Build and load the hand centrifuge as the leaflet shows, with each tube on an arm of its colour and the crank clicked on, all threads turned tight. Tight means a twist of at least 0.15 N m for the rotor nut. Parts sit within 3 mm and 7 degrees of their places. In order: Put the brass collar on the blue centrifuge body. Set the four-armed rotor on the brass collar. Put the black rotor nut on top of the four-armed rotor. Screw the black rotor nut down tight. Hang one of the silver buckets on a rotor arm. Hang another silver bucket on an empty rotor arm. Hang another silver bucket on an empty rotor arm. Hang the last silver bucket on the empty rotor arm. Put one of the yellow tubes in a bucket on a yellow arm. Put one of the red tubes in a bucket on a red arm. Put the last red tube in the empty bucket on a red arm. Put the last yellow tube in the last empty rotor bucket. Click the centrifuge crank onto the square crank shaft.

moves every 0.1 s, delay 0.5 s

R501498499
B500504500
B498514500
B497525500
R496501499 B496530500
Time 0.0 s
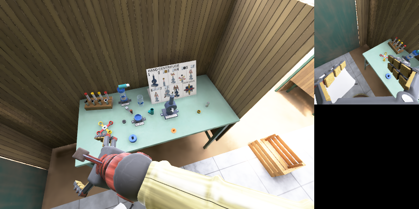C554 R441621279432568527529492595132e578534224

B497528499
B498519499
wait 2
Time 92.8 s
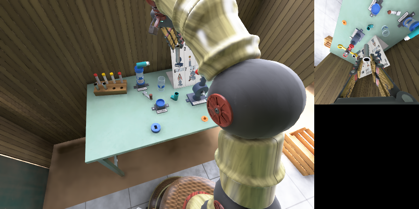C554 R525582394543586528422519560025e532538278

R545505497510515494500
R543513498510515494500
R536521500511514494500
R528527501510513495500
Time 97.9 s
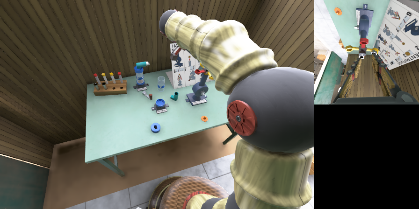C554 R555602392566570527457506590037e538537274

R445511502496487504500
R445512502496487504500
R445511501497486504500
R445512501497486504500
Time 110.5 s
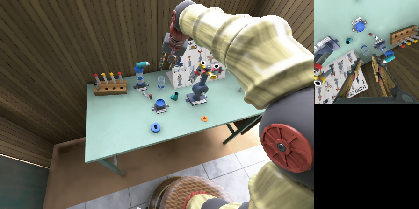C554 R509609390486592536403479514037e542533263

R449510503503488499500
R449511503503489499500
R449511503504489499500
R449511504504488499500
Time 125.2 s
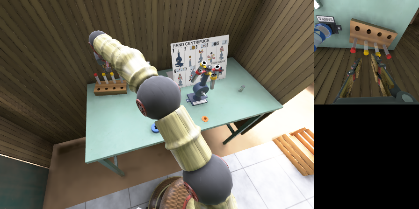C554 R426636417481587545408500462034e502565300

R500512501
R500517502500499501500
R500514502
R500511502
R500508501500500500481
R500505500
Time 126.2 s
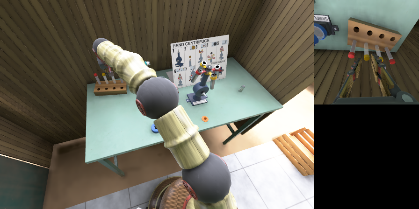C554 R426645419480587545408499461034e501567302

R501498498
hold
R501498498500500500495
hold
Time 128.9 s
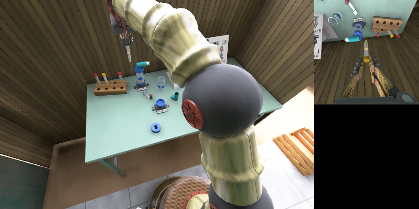C554 R465589411486581557402498479019e525540279

R553487487503505501500
R553489487503506501500
R554490487503505501500
R554492488502505502500
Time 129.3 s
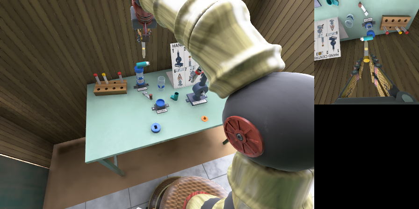C554 R486581406488578562401496486019e535534267

R554494488502505502500
R554495488503505501500
R554497488503505501500
R555498488503505501500
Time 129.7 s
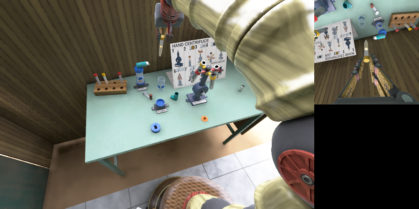C554 R508576401491575566400494493019e543531255

R555502489503505501500
R554505490503505502500
R550511492503505502500
R544515494503505501500
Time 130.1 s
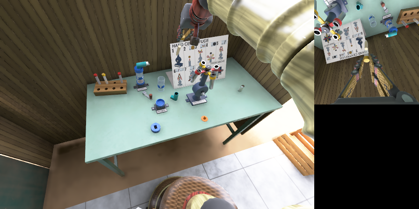C554 R531575397493572569400491499019e548530245

R529516498502504500500
R514515500501502500500
R505509501
R501504500
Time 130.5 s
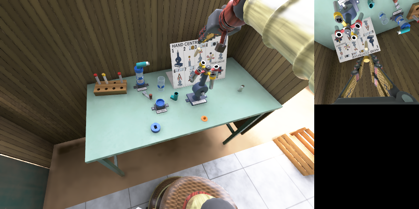C554 R554576393495569573401488505019e549530238

R500501499
hold
hold
hold
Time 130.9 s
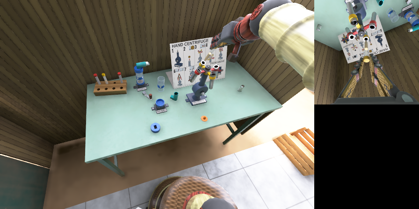C554 R567583392498566575401486509019e548530237

R499503501
R497508503
R497513504
R498515505
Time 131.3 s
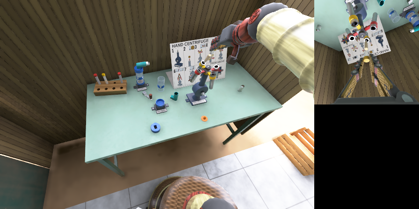C554 R567585392498566575401487509019e549531238

R498521507e502499513
R498527508500501500500e502500516
R498528508e502502516
R498525507500501500500e502504514
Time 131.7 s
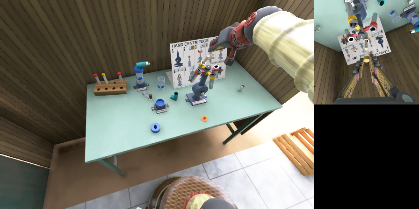C554 R566587393498566575401487509019e549531239

R499517505e501503511
R500510502e501502508
Re501500505
hold
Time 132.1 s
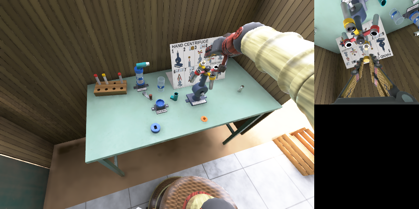C554 R565599397499567575401487510019e550531243

R501500499
hold
hold
hold
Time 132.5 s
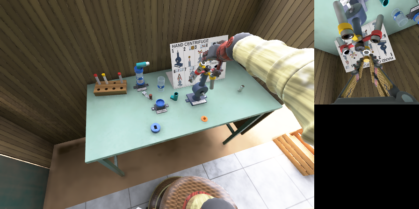C554 R564605399499566575401487511019e550532247

hold
R501499499500500500511
hold
hold
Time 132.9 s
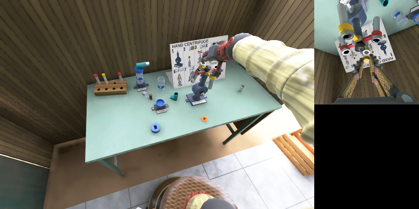C554 R564606399499566575401487511019e550532247

hold
hold
hold
hold
hold
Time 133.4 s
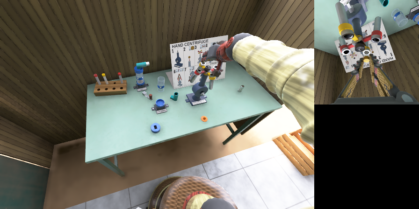C554 R564606399499567575401487511019e550532247

R500496498
R500488493
R497480487500500500504
R484474487499498499500
R467475491497495498500
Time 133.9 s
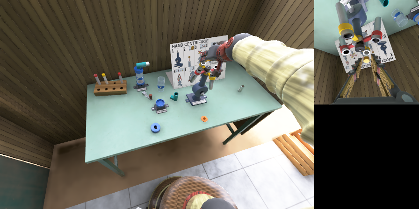C554 R564606399499567575401487511030e550532247

R454482498496494497500
R449491503496493497500
R446495506496493498500
R446497506496493498500
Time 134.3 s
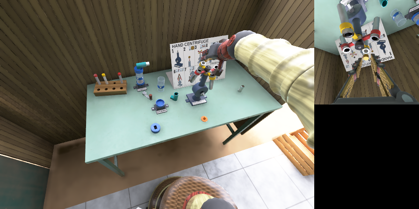C554 R563602397499566575401487511030e550532243

R446500507496493498500
R446502507497492498500
R446504508497492499500
R447506508496493499500
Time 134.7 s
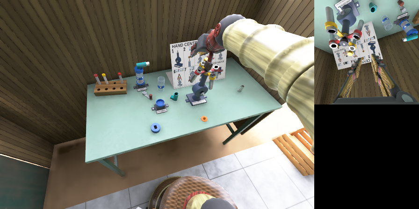C554 R546595396497570571400492504034e548531243

R448508508497492498500
R448509508497492498500
R448510508497492499500
R448512509497492499500
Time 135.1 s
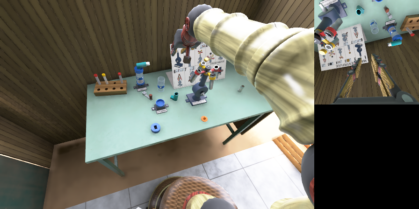C554 R522595399493575566400496494034e546531251

R449515508497492499500
R450516509497492499500
R451518509497492499500
R452520509498492499500
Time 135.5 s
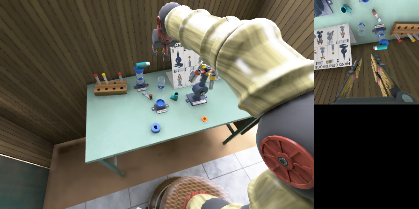C554 R500599403489579561401499484034e540533262

R453522509498492499500
R454524509498492500500
R457528510498493500500
R460531510498492499500
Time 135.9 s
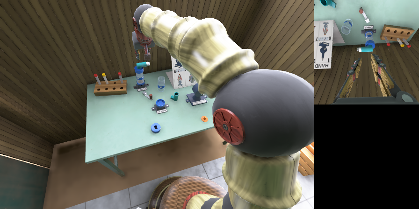C554 R478606408485582555404500473034e531538274

R466534510498492499500
R474534509498493500500
R485528506499496501500
R494518504500498501500
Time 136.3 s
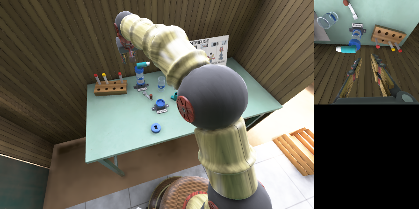C554 R457616412480585549407501462034e521546286

R499508501
R500503500
R501500499
R501500499
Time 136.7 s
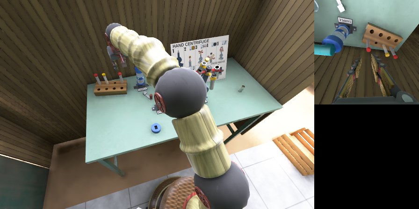C554 R442631417477587544412501453034e512556297

hold
hold
hold
hold
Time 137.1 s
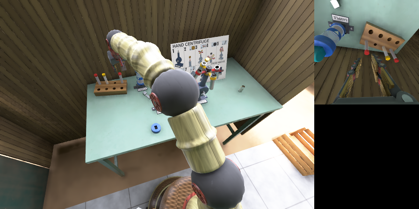C554 R440637418476587543413500451034e510559299

R500504499500499500500
R499511500
R499516502
R498514502
R499512501
R500509500500500501481
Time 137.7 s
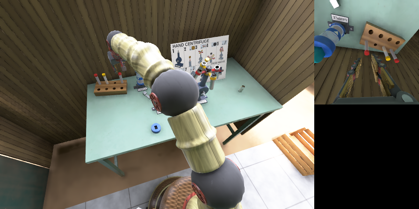C554 R440637418476587543413500451034e511559299

R500505500
R500501500
hold
hold
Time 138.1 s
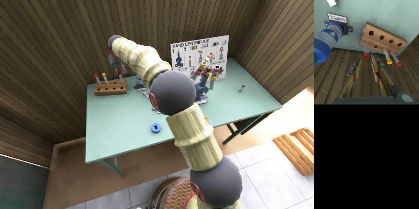C554 R439644419476587543413500450034e509562301

hold
hold
hold
hold
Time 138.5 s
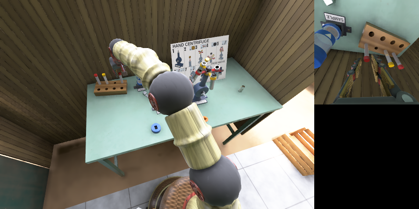C554 R438647420475587542413499450034e509563302

R501486499500500500494
R501474498
R501465498
R502465497
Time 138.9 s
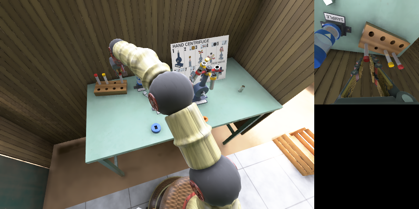C554 R438647420475587542413499450019e509563302

R506464496500502499500
R512465492500504498500
R524466484500507497500
R535467477500509497500
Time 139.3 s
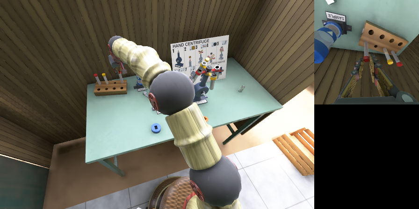C554 R438642420475587542413499450019e510562301

R542468475501511497500
R545471475501512496500
R546475476500512495500
R547476477500512495500
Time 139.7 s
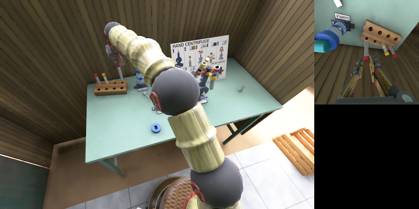C554 R441628419477587543412500453019e511557298

R547476479500511496500
R548475479501511496500
R549475480501512496500
R550476481502512496500
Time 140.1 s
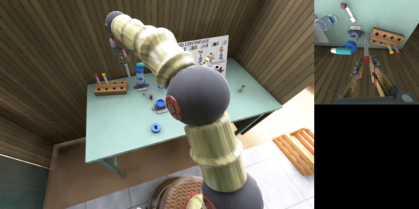C554 R457615409488587547406505466019e519546286

R550476483502512496500
R551477484502512496500
R551477486502511496500
R551477487503511496500
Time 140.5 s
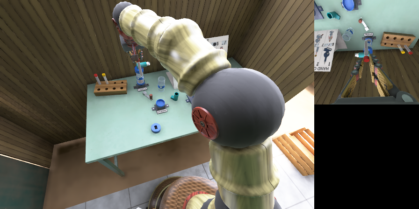C554 R476605400500587549402510482019e527538274

R552477488503511496500
R553477490503512496500
R554478493504512496500
R554479495504511496500
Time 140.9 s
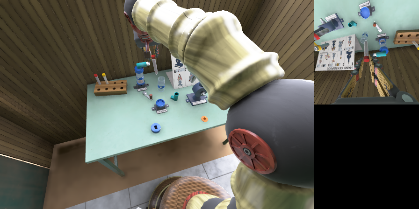C554 R497596393513585551401515500019e535534264

R554480496504511496500
R555482498505511496500
R556486502505511496500
R556491505505511496500
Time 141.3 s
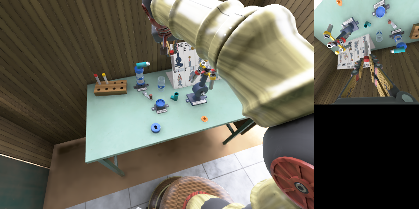C554 R519586389525582552403520516019e541531256

R552502508506510496500
R545512509506509496500
R531516506504506497500
R517515503502503499500
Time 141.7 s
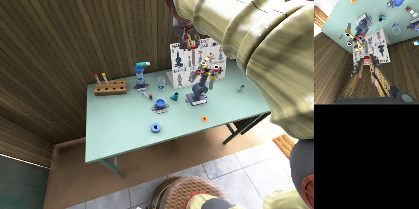C554 R541579388537577552408523533019e544530251

R508510500
R504504499
R502500499
hold
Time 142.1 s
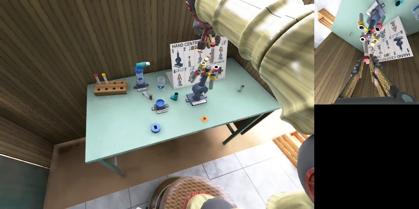C554 R563579391549571551415524547019e546531252

hold
hold
hold
R503503498500501499500
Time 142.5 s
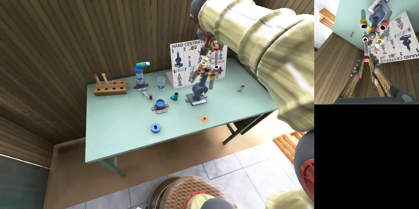C554 R567584392551570551417524550019e546531252

R506508498
R507514499
R508517499
R509523500
R511526501
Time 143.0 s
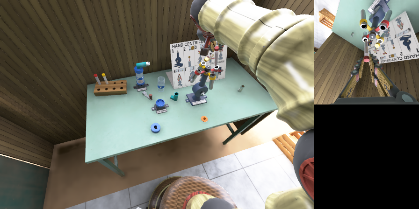C554 R567585392551570551417524550019e546531253

R511527502
R510523501
R507516500
R504509499
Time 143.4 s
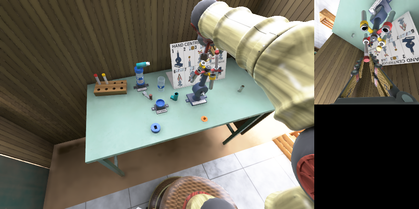C554 R570591392552569550417525551019e546532253

R502503499
hold
hold
hold
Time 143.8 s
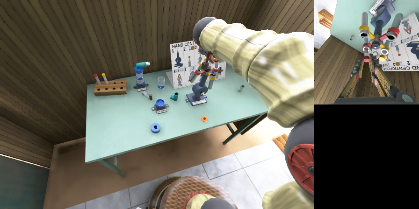C554 R574602393552569550417525551019e547533255

R501499499500500500511
hold
hold
hold
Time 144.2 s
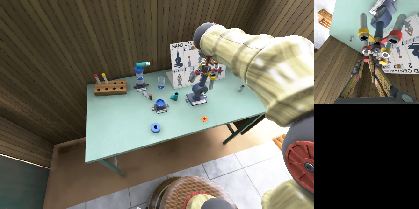C554 R575605393551569550417525550019e547533256

hold
R501497498
hold
hold
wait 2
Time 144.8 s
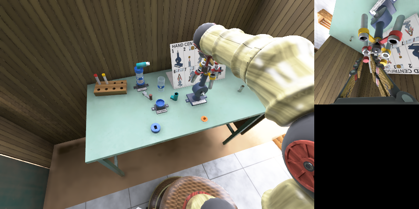C554 R575605393552569550417525550029e547533256

R495489495
R487481492500499500504
R472479493498496501500
R460486496496493502500
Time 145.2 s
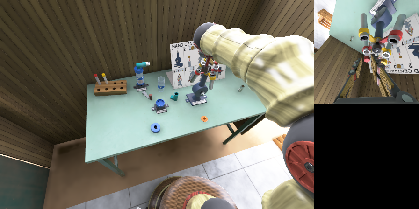C554 R575605393552569550417525550030e547533256

R451494501495491503500
R447500504495491503500
R445504505495491503500
R445506506495490503500
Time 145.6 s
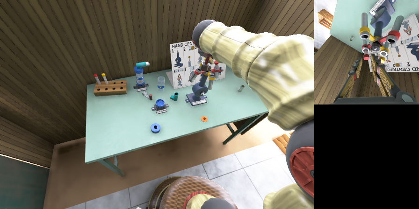C554 R572601392551569551417525550030e547533254

R446507505495490503500
R446507506495490503500
R446508506496489503500
R446509506496489504500
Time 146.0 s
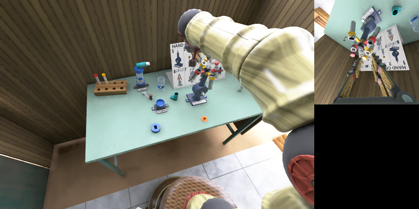C554 R553598392543574551411525539034e544532255

R446509506496489504500
R446509506496489503500
R446509507497489503500
R446510507497489504500
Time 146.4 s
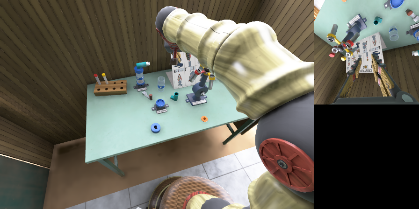C554 R529601395534579551406524524034e540533261

R446510507497489504500
R446510506498489503500
R446510507498489503500
R446511507498489504500
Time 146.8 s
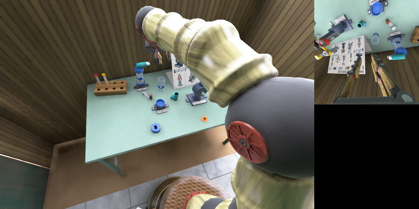C554 R506605398522584550403521508034e534536268

R447511507498489504500
R448511507498489504500
R447511507499489504500
R447512507499489504500
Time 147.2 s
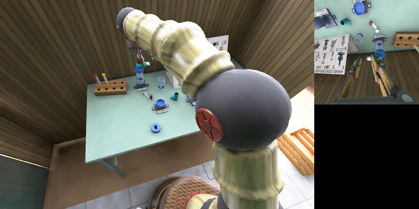C554 R483610401511586549402518492034e526540276

R447513506499489504500
R447512507500489504500
R448513508500489504500
R448514508500489504500
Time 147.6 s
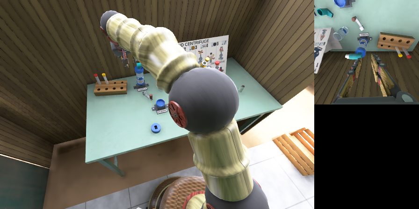C554 R460615405500588547404513476034e517546284

R448515508500489504500
R449517507501489504500
R453519508501489504500
R460521508501490504500
